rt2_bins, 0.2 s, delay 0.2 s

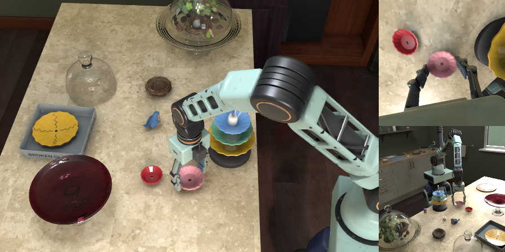R 485 -100 36, 0 0 -100, -59 -81 0, 78. Base. Camera 304 624 1143, 16 -62 -77, -97 -24 0

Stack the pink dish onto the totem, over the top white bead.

0 128 128 162 128 128 128 121 128 128 128
